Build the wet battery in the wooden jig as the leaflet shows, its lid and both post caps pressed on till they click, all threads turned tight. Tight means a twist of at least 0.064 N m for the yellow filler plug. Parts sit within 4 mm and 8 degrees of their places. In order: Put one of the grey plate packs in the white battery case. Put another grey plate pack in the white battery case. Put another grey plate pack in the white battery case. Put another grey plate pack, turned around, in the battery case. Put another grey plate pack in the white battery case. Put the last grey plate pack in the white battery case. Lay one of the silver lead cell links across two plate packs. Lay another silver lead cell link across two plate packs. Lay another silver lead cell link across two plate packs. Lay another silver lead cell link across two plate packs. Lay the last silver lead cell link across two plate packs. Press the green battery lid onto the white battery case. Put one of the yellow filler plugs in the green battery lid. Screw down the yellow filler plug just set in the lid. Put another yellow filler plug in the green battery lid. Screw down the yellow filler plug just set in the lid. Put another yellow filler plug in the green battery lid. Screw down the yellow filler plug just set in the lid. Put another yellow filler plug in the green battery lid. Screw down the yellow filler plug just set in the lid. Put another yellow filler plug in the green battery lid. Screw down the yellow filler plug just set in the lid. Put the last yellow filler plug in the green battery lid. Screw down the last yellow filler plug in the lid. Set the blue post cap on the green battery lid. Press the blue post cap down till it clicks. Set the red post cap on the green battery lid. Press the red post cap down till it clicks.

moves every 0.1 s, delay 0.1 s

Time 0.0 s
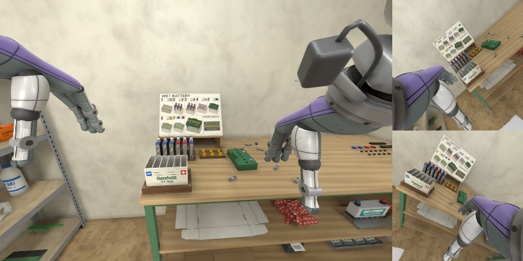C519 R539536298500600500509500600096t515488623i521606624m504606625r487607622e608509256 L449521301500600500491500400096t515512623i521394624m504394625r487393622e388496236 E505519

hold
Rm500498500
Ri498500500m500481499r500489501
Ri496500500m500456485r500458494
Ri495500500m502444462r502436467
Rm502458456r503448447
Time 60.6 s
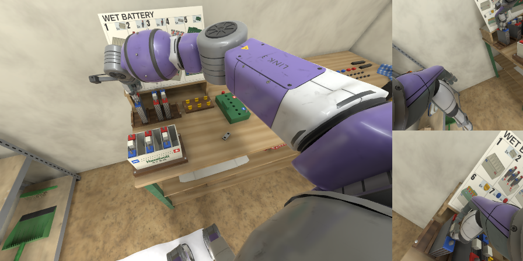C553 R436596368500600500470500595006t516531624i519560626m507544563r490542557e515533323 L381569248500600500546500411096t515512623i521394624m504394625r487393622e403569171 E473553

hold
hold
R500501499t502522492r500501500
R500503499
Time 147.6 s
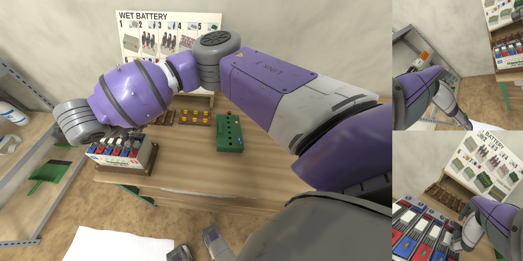C553 R449597318500600500517500599017t517524606i517568608m506543573r490540565e512535322 L381569248500600500546500411096t515512623i521394624m504394625r487393622e403569171 E473553

R515488510500499500500e517489508
R525493517e526480511
R535498523500498500500e537481513
R542504527e546490512
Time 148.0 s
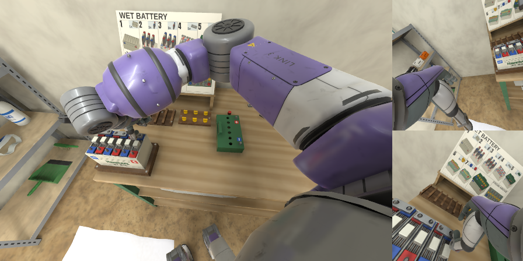C553 R455593323500600500516500599016t517525606i517568608m506543574r490540566e519530325 L381569248500600500546500411096t515512623i521394624m504394625r487393622e403569171 E473553

R544508530499498500500e550497510
R544510530e551499507
R545511529500498499500
R545509530
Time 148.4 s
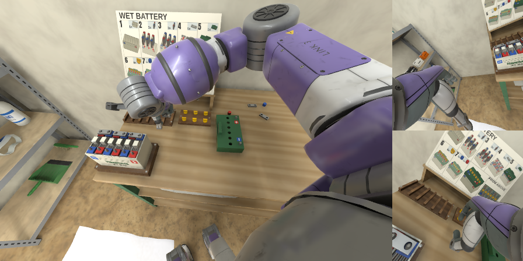C553 R473596335500600499514501599016t517525606i517568608m506543574r490540566e540528329 L381569248500600500546500411096t515512623i521394624m504394625r487393622e403569171 E473553

R546511530500498500500
R545511530500498500500
R545511530500498500500
R545511530500498500500
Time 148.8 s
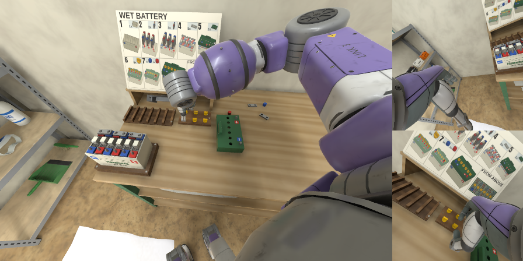C553 R493600347500600500510500599016t517525606i517568608m506543574r490540566e562529327 L381568248500600500546500411096t515512623i521394624m504394625r487393622e403569171 E473553

R545510530500498500500e540500485
R544510530501498500500e536499484
R545510530501498500500e534501483
R545511529500498500500e530502483
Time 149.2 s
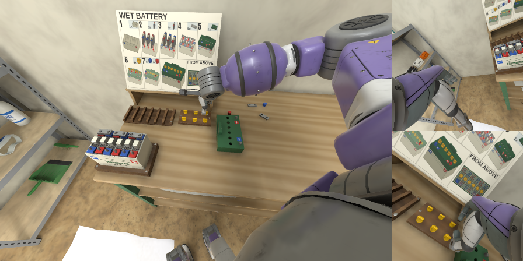C553 R512605360500600500507500600016t517525606i517568608m506543574r490540566e580530321 L381568248500600500546500411096t515512623i521394624m504394625r487393622e403569171 E473553

R544510530e525502484
R545510530500499500500e522501485
R553516535499500499500i498511503e518503487
R545513533499498501500i499503500e513502490
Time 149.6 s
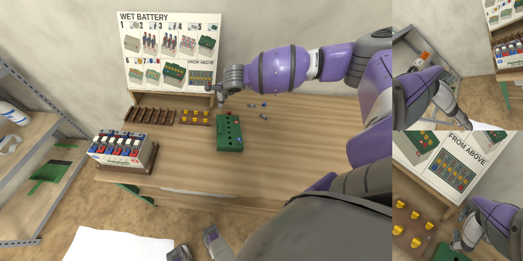C553 R532609373501600501504499600014t517525606i518566607m506543574r490540566e592531315 L381569248500600501546501411096t515512623i521394624m504394625r487393622e403569172 E473553

R545509531e509500493
R544509528500498500500
R543509529
R543512529500498500500
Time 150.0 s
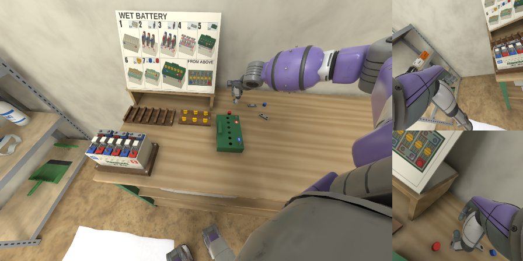C553 R552614386500600499501501600016t517525606i517569607m506543574r490540566e596531311 L381569248500600500546500411096t515512623i521394624m504394625r487393622e403569172 E473553

R542513528
R536514524501499499500
R528515518501499499500
R516514511
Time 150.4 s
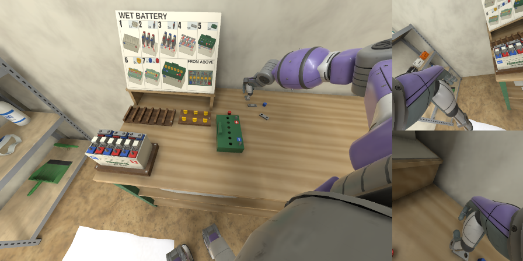C553 R569620397500600499499501600016t517525606i517569607m506543574r490540566e593534312 L381568248500600500546500411096t515512623i521394624m504394625r487393622e403569171 E473553

R508511505
R503506502
hold
hold
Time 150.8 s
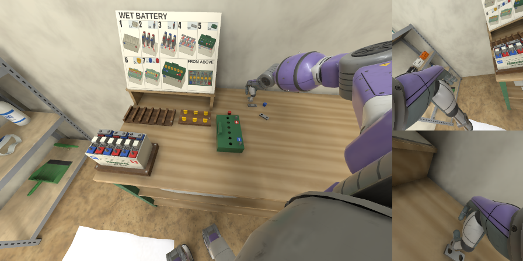C553 R574624400500600500499500600016t517525606i517569607m506543574r490540566e590537314 L381568248500600500546500411096t515512623i521394624m504394625r487393622e403569171 E473553

hold
hold
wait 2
R501500498
R503500494
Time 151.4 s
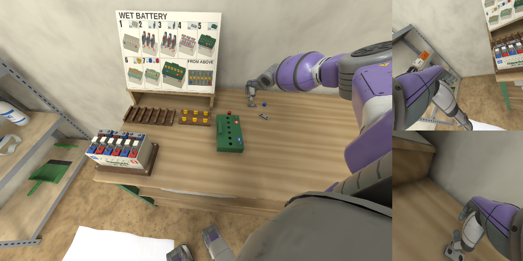C553 R574624401500600500499500600016t517525606i517569607m506543574r490540566e590537314 L381568248500600500546500411096t515512623i521394624m504394625r487393622e403569171 E473553

R507500487500501500500
R510500482e516493488
R511500479500502500500e518493486
R510500479e517495486
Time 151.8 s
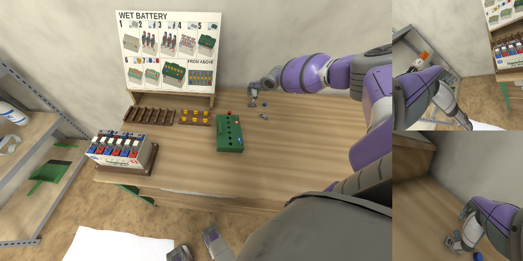C553 R576624396500600500499500600016t517525606i517569607m506543574r490540566e595536311 L381568248500600500546500411096t515512623i521394624m504394625r487393622e403569171 E473553

R507501484
R504500492500501501500
R502501496
hold
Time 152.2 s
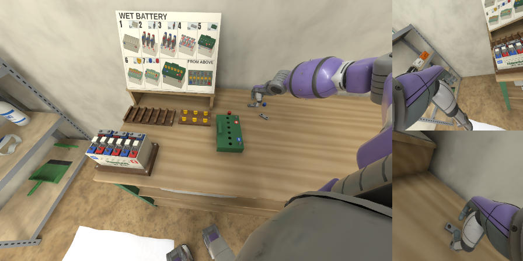C553 R579624389500600500501500600016t517525606i517569607m506543574r490540566e600534306 L381569248500600500546500411096t515512623i521394624m504394625r487393622e403569171 E473553

hold
hold
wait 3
R500507500
R500514500500501500500
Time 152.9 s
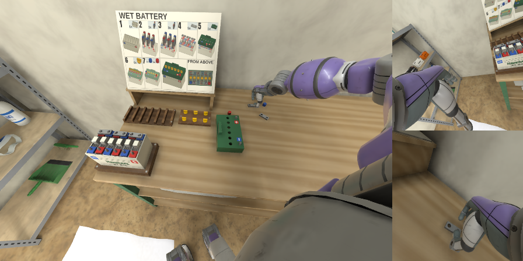C553 R580624389500600500502500600016t517525606i517569607m506543574r490540566e601534306 L381569248500600500546500411096t515512623i521394624m504394625r487393622e403569171 E473553

R500516500
R499514500500501500500
R500509500
hold
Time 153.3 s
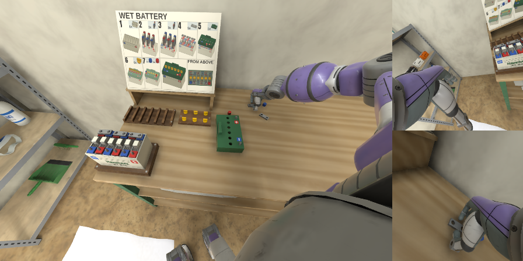C553 R579630389500600500503500600016t517525606i517569607m506543574r490540566e598537308 L381569248500600500546500411096t515512623i521394624m504394625r487393622e403569171 E473553

hold
hold
Rt501505500i501496500
hold
Ri501496500
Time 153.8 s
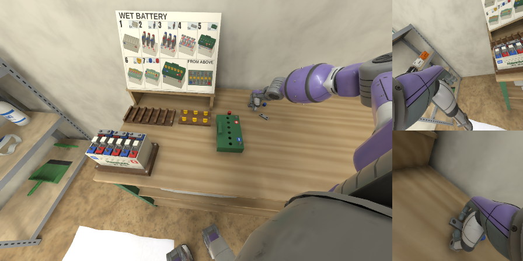C553 R580631389500600500503500600013t517527606i517567607m506543574r490540566e598537308 L381569248500600500546500411096t515512623i521394624m504394625r487393622e403569171 E473553

Ri500496500
Rt500501500i500496500
Rt500501500i500496500
Rt500503500i501496500
